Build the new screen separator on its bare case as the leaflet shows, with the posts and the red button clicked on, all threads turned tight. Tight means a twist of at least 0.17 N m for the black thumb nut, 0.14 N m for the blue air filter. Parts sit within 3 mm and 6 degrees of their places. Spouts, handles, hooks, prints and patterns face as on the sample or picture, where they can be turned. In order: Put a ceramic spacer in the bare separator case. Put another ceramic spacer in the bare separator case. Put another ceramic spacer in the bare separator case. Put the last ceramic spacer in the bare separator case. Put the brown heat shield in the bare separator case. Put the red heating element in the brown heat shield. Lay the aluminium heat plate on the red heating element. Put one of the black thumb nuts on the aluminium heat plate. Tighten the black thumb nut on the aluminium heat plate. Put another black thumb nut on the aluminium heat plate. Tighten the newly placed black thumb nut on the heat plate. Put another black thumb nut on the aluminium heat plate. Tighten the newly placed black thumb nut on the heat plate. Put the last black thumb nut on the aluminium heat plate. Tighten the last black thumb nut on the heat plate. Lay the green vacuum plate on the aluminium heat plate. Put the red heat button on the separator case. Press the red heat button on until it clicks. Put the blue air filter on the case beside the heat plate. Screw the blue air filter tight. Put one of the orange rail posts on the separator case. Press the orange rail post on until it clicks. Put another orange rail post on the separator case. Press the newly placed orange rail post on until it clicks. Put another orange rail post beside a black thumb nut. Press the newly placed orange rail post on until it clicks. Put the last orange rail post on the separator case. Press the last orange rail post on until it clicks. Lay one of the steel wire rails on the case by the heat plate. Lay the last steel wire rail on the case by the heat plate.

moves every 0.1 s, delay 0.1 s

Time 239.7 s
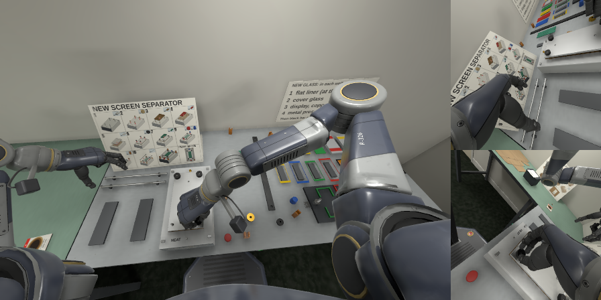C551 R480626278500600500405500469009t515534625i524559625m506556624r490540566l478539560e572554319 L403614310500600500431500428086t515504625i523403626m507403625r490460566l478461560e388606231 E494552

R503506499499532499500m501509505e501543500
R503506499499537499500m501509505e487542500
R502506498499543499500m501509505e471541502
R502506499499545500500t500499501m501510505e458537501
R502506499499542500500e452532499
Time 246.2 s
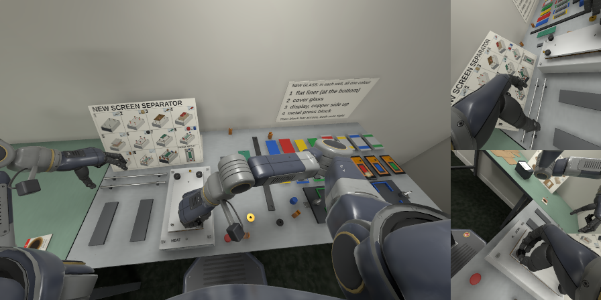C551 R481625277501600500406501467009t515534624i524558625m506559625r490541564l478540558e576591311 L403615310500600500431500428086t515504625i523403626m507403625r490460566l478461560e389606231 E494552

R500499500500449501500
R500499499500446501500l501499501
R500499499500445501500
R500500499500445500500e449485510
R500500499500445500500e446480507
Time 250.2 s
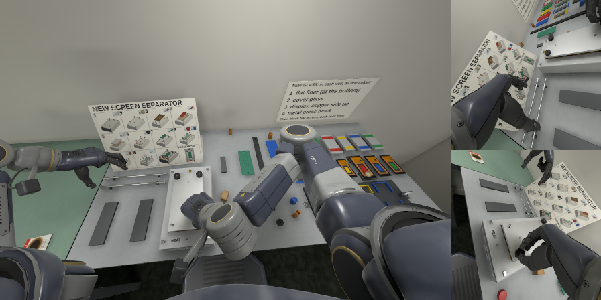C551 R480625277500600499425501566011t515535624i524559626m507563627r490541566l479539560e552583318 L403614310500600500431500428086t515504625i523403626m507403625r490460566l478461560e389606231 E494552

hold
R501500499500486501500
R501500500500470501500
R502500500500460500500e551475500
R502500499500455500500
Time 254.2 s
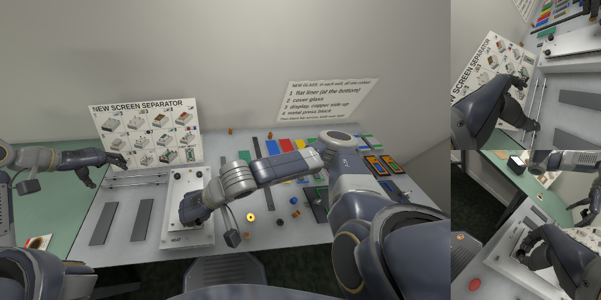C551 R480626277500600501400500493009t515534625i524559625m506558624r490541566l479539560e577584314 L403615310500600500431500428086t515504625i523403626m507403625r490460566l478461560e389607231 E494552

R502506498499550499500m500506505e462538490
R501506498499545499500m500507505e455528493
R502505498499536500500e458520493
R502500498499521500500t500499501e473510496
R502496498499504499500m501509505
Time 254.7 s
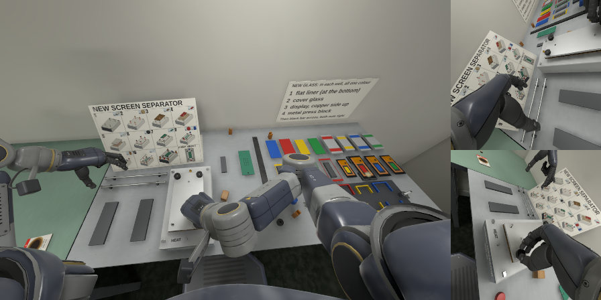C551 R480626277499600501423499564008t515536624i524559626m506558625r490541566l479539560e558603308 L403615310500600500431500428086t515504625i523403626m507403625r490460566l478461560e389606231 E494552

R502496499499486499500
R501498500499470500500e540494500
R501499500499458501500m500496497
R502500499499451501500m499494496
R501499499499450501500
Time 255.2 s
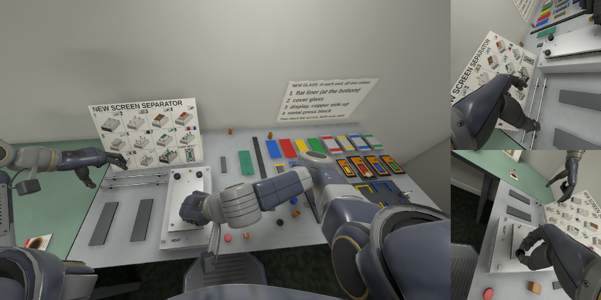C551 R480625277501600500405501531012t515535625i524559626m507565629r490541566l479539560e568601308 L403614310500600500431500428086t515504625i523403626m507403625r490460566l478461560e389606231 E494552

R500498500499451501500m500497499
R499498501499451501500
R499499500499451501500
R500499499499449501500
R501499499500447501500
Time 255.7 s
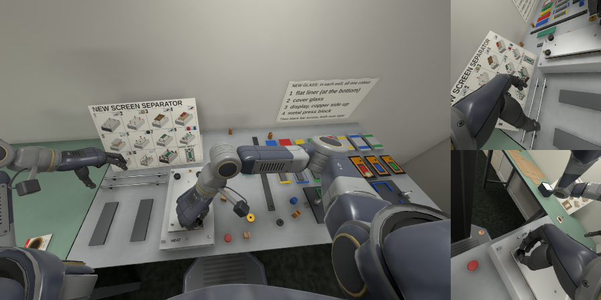C551 R480625277501600500424501435009t515535625i524559626m507559626r490541566l479539560e572590313 L403615310500600500431500428086t515504625i523403626m507403625r490460566l478461560e389607231 E494552

R500499499500445501500
R500500499500445501500e450485510
R500500499500445501500e449478508
R500500499500445500500
R501500499500445500500e447468500
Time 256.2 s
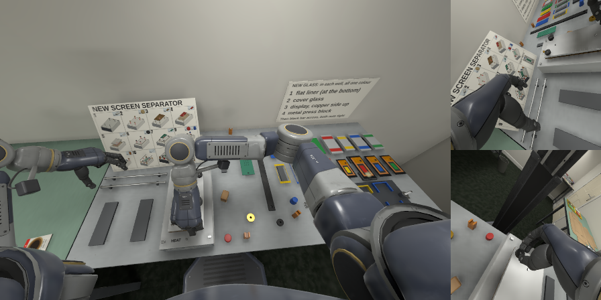C551 R480625277500600500507500400009t515535625i524559626m507559626r490541566l479539560e548583318 L403614310500600500431500428086t515504625i523403626m507403625r490460566l478461560e389606231 E494552

R501500499500445500500e451448499
R501499499500450501500e457452494
R501500499500458500500e466473490
R501503499500471500500
R501508499500487500500
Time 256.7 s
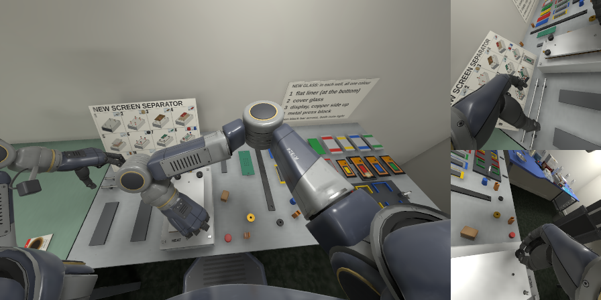C551 R480625277500600500588499453009t515535625i524559626m507559626r490541566l479539560e524564316 L403615310500600500431500428086t515504625i523403626m507403625r490460566l478461560e389607231 E494552

R501509500500505500500
R501507500501523501500e515507506
R500506501501538501500m500502501e527508510
R500506501501548500500e538509512
R501506501500554500500t500500499i500501500m500503502e548510512
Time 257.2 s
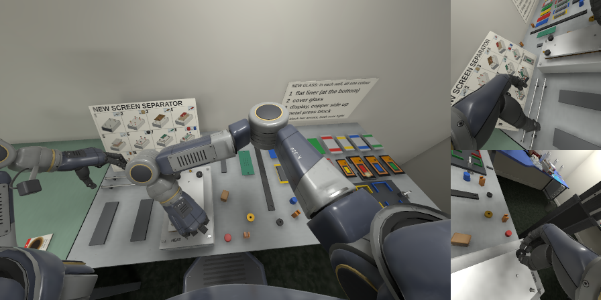C551 R480626277500600499569499427009t515534625i524559625m506558624r490541566l479539560e527566317 L403615310500600500431500428086t515504625i523403626m507403625r490460566l478461560e389607231 E494552

R501505501500557500500e555508510
R501505501501557500500m500503503e557506506
R502505501501557500500e556505501
R502505501500557500500m500503504e555499497
R502505501500557500500e550488495
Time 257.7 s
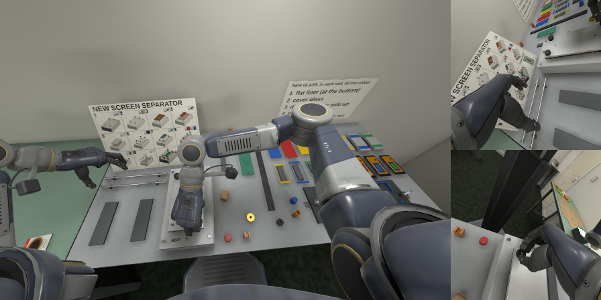C551 R480626277500600500472500404009t515534624i523559625m506558623r490541566l479539560e555568321 L403614310500600500431500428086t515504625i523403626m507403625r490460566l478461560e389607231 E494552

R502505501500551500500m500504504e537480494
R502505501500541499500
R502506501500534499500t501501501m500505505
R502506502500532499500
R503506502500531499500m500506505e500486498
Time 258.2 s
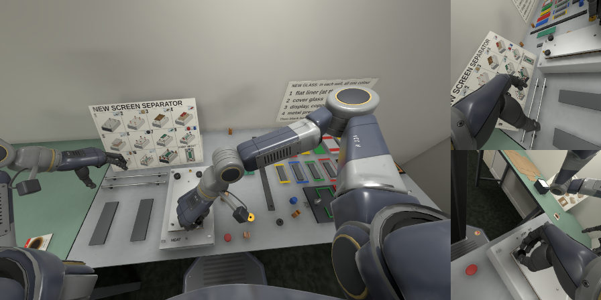C551 R480626277499600500412500453009t515534624i524559625m506557624r490541566l479539560e571557320 L403615310500600500431500428086t515504625i523403626m507403625r490460566l478461560e389607232 E494552

R503507501499530499500t501501500m500507504e501503500
R504507502499530499500e501519501
R504507502500532499500m500507504e496532503
R503507502500539498500m500507504e485541505
R503507502499545498500e468545504
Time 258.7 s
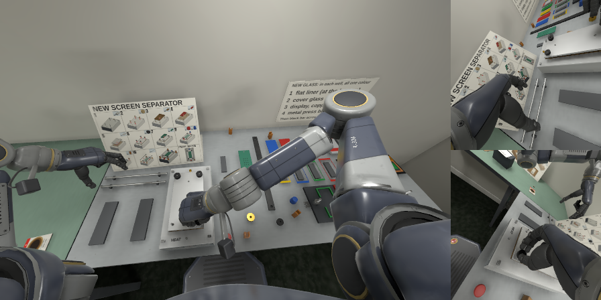C551 R480626277499600500400499500009t515535625i524559625m506559625r490541566l479539560e571559320 L403614310500600500431500428086t515504625i523403626m507403625r490460566l478461560e389606232 E494552

R503507503499545499500e458540502
R503507503499541499500e453532499
R503502501499528500500t500499500m500502502
R502496499500512500500t499499500m500496498
R501494499t499498500m500495497
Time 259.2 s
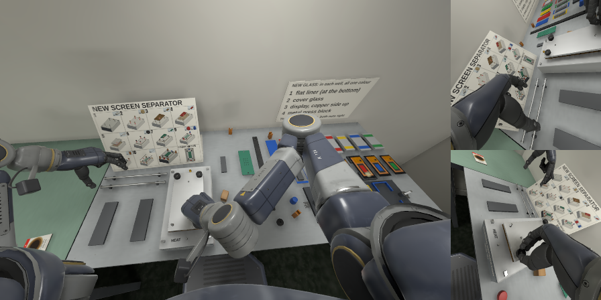C551 R480626277500600500425500566011t516536624i524559625m506564629r490541566l479539560e552576320 L403614310500600500431500428086t515504625i523403626m507403625r490460566l478461560e389606231 E494552

R501496498500501500500m500496497
R501498498
hold
Rt500498500i500502500m500502500
R501500500500490500500t500490500i500510500m500510500
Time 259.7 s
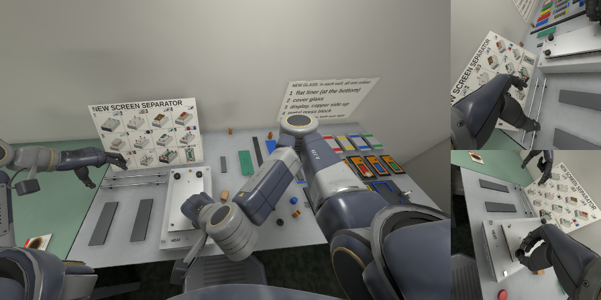C551 R480624277500600500426500567011t515534624i524559625m506559625r490541566l479539560e550576320 L403614310500600500431500428086t515504625i523403626m507403625r490460566l478461560e389606231 E494552

R501500500500476500500i500510500m500510500e536487501
R502500500500465500500e549477500
R502500499500457500500
R501500499499457501500e539464495
R500499499499463501500e521459496
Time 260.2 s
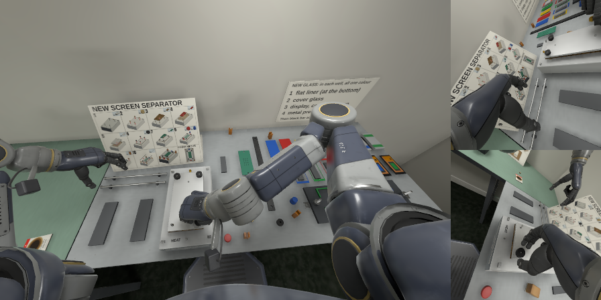C551 R480625277502600500401502516030t515524624i524570625m507570625r490541566l479539560e567567320 L403614310500600500431500428086t515504625i523403626m507403625r490460566l478461560e388607231 E494552

R500499500500468501500
R500499500500470501500
R500499501499470501500
R501499501499470501500e501525500
R501499499500469501500e500548501
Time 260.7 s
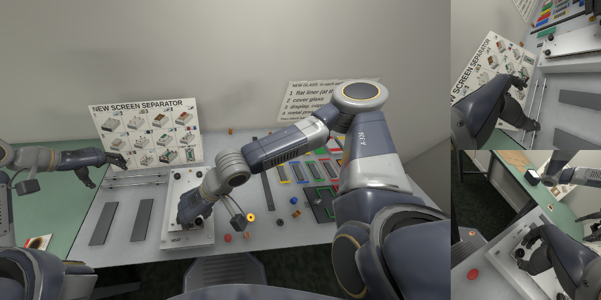C551 R480625278501600500410501457031t515524624i524570625m507570625r490541566l479539560e572553319 L403614310500600500431500428086t515504625i523403626m507403625r490460566l478461560e389606231 E494552

R501500498500463501500e489551501
R501500499500454500500
R500500499500449500500
R499500499500448500500e452506505
R500500499501453500500
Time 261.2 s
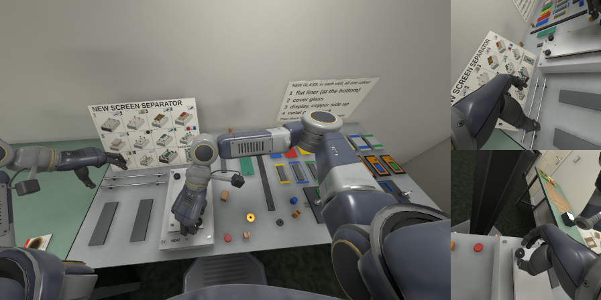C551 R480625278500600499459499409031t515524624i524570625m507570625r490541566l479539560e562573320 L403614310500600500431500428086t515504625i523403626m507403625r490460566l478461560e389607231 E494552

R501500499501461501500
R502503499500476500500e475499499
R502508499500491500500
R502510500501498500500
R501510500
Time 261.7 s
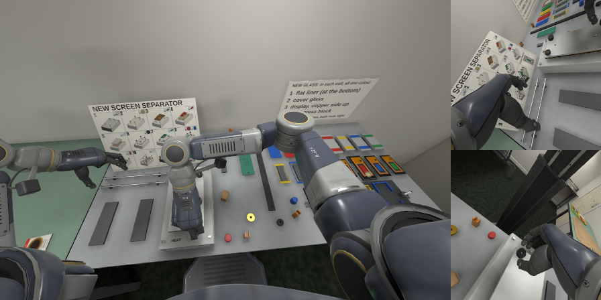C551 R480627277500600499516499401031t515524624i524570625m507570625r490541566l479539560e546573320 L403614310500600500431500428086t515504625i523403626m507403625r490460566l478461560e389607231 E494552

R501507499
hold
R501501499
hold
Rt500502500i500498500m500499500
Rt500505500i500495500m500495500
Ri500495500
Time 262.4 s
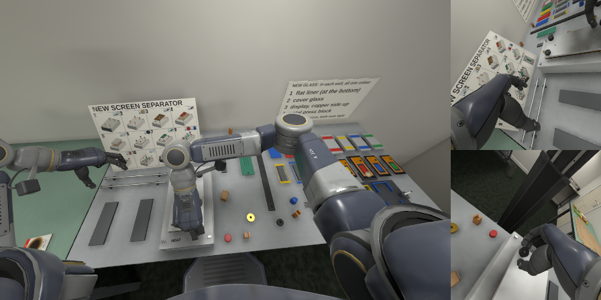C551 R480629278500600500516500401031t515524624i524570625m507570625r490541566l479539560e546575320 L403614310500600500431500428086t515504625i523403626m507403625r490460566l478461560e389607231 E494552

Rt500505500i500495500m500495500
Rt500505500i500500499m500496500
Rt500502499i500498499m500499499
Rt501509497i499495498m500496498r500500498l500500498
Rt502516495i499491498m499493497r500500497
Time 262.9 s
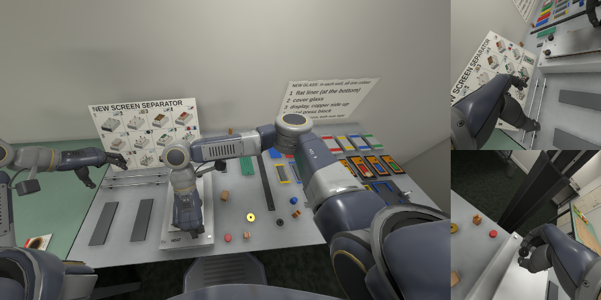C551 R480629278500600500516500401020t515529624i524565625m507564625r490541566l479539560e546575320 L403614310500600500431500428086t515504625i523403626m507403625r490460566l478461560e389607231 E494552

Rt501513497i499493499m499494498l501500497
R501499499500505500500r500500497l501501497
R501499499500512500500t502513496i499492498m500493498r500500497e511499501
R501499499500515501500t502512497i499493498m500494498l501500498
R501499499500516501500t503513496i499492498r500500497l500500498
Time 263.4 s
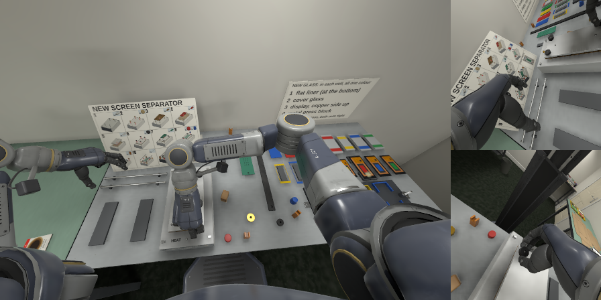C551 R480629277500600500508500400017t514531624i524563625m506563625r490541561l479540556e548575320 L403614310500600500431500428086t515504625i523403626m507403625r490460566l478461560e389607231 E494552

R501499499500526500500t504516495i498492497m500492497l500500498e525502499
R501499499500539500500t505518494i498491497m500491496r500501497l500500498
R501499499500547500500l500501498e544497496
R501499499500549501500t507518494m499490496r500501498
R500499500500544501500i499494498r500501498l500501499e532486495
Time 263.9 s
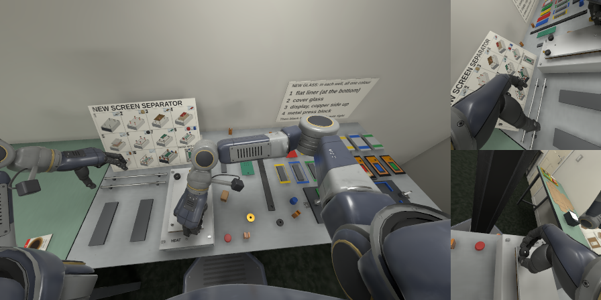C551 R480629277501600500451500413016t512532624i524561624m507564625r490541558l479540553e564575319 L403614310500600500431500428086t515504625i523403626m507403625r490460566l478461560e389607231 E494552

R499499500500537500500
R499498500500524500500t509517494m500488495r500501499l500501499
R499498500500510501500
Rt511517494
hold
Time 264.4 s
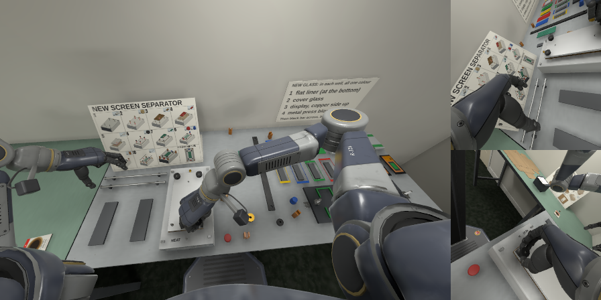C551 R480629277500600499413499451015t510532623i525560624m507564625r490542556l478542551e575570318 L403614310500600500431500428086t515504625i523403626m507403625r490460566l478461560e388606231 E494552

Rt511516495m499490496
Rt505507498i499498499m499495498
R499498501501501500500t499500500i500501500m500501500
Rt500498500i500502500m500502500
R500499501t500497500i500503500m501503500
Rt500497500i500503500m500504500
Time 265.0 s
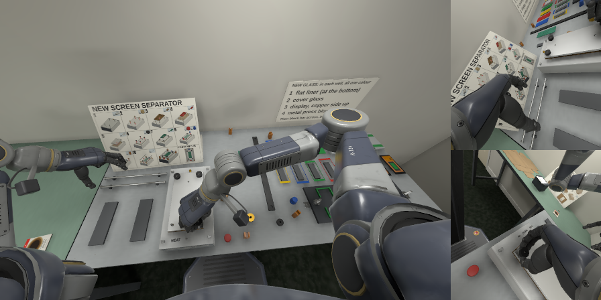C551 R480629277500600499413499452018t510531623i525562625m507565625r490542556l478542551e575569318 L403614310500600500431500428086t515504625i523403626m507403625r490460566l478461560e388606231 E494552

Rt502496500i499505500r500498502l500499501
Rt503496501i499505501r500498506l501498505
Rt504497501m500501500l500499504
Rl500499502
Rt502499500r500500502l501498503
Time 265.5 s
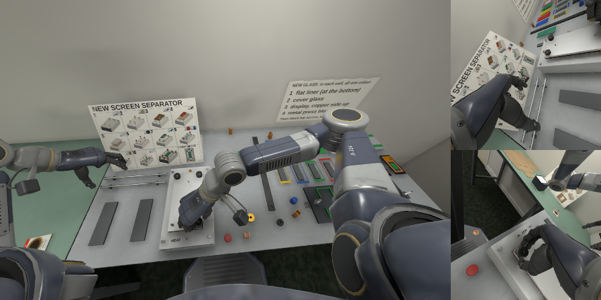C551 R480629277500600500412500452029t513525624i524569625m507569625r490540561l478540555e575569318 L403614310500600500431500428086t515504625i523403626m507403625r490460566l478461560e389606231 E494552

Rt501503500i500497500m500498500r500500505l501499505
Rt501505500i500494500m500495500
Ri500494500
Rt500504500i500495500m500495500
Rt500501500i499498500m500499500
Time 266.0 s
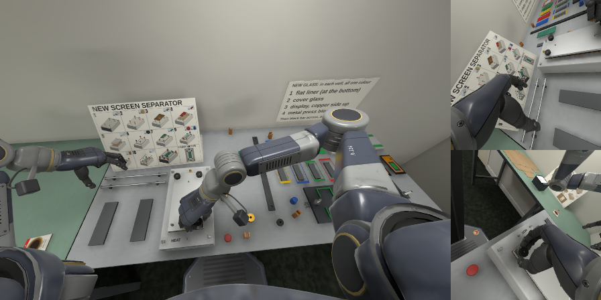C551 R480629277500600500412500452022t515528624i524565626m507566625r490540566l479539560e575569318 L403614310500600500431500428086t515504625i523403626m507403625r490460566l478461560e389606231 E494552

R501500499t500506499i499496499m499498499r500500499l500500499
Rt501513496i499493497m499495497r500500497l500500497
Rt502518494i499490496m499492496l501500497
Rm500493497r500500497
R501499499500505500500i498489497m500493498r500500497l501501497
R501499498500513500500t502512497i498491498m500495499
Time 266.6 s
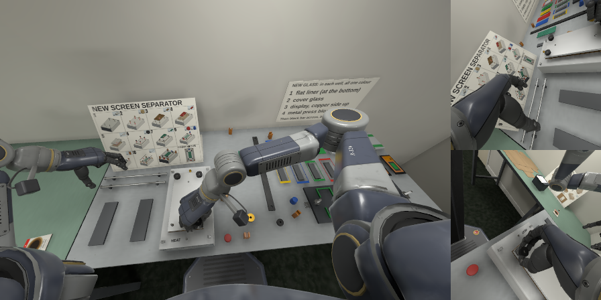C551 R480629277500600500412500452016t515532624i524563625m506563624r490540563l479539557e575569317 L403614310500600500431500428086t515504625i523403626m507403625r490460566l478461560e389606231 E494552

R501499498500521500500r500500497l500500498
R501500498500526500500t503513496m500494498r500500497l500500498
R501500499500528500500t505514496l500500498
R501500499500529499500t506515495m500492497r499501497l500501498
R501500500500530500500t505513496i499495498
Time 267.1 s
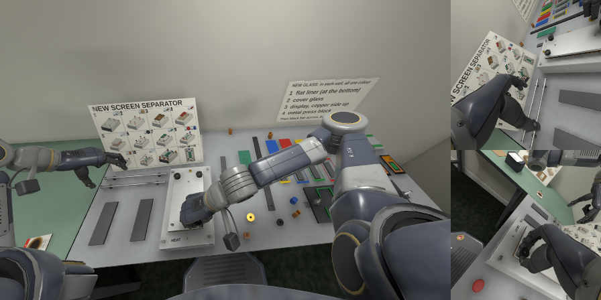C551 R480629277500600499400500493016t513532624i524560625m507565625r491540559l479540553e576571317 L403614310500600500431500428086t515504625i523403626m507403625r490460566l478461560e389606231 E494552

R501500501501530500500t506515495i499494498m499490496l500501499
R501500501501527500500t507517495m498488496r500501499l500501499
R501499501500522500500t509518494i498493498m499487495
R501499502500515500500r500501499l500501499e485507500
Rt511517495r500501499
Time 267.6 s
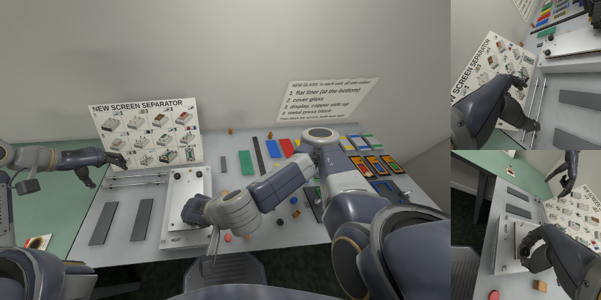C551 R480629277500600499408500539014t510533623i525559625m506565625r490542557l478541551e567585316 L403614310500600500431500428086t515504625i523403626m507403625r490460566l478461560e389606231 E494552

Rt511516495m499488495
Rt512515496i498495498m499489496
Rt511513497i498496499m499492497
Rt505506499i499498500m500496499
R501499502t499500500i500501500m501500500
R501496502t499498500i500501500m501502500
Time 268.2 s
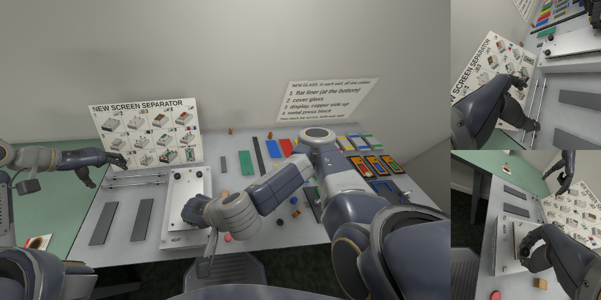C551 R480629277500600499409500542015t511532624i525559625m506565626r490542556l478542551e565585317 L403614310500600500431500428086t515504625i523403626m507403625r490460566l478461560e389607231 E494552

R501492501t500497500i500503500m500503500
R501488500t500497499i499503499m500504499
R502488499t502495500i499507499m500504500r500498502l500499501
R501492498t504495501i499507500m500502500r500498506l501498505
Rl500498504
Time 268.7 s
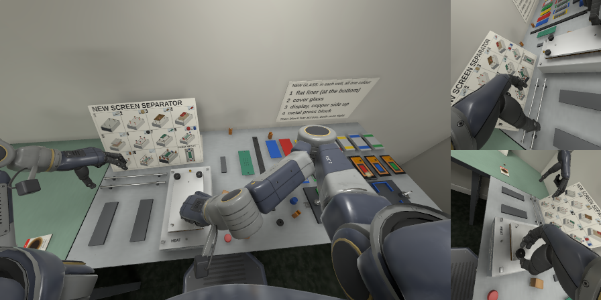C551 R480625277500600499409500542025t510528623i525565625m507570625r490542556l478542551e564583317 L403614310500600500431500428086t515504625i523403626m507403625r490460566l478461560e389606231 E494552

Rt503498501l501498504
Rr500500502l501498503
Rr500500502l501499503
Rr500500502e501508497
R501499499r500500502e502522492
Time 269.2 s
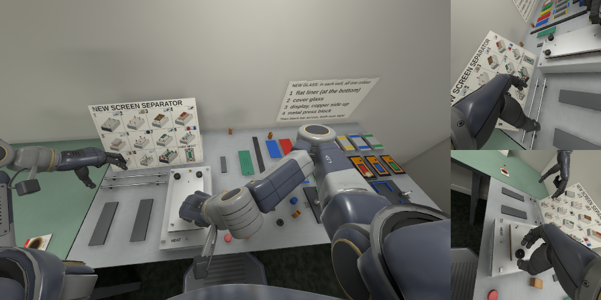C551 R480624277500600499409500542032t514523625i524570625m507570625r490540563l479538557e564583317 L403614310500600500431500428086t515504625i523403626m507403625r490460566l478461560e389607231 E494552

Rr500500502l500500501e503531487
Rr500500502e502532485
Rt501500500l500501501e501531484
R501500500e500530483
Re500520487
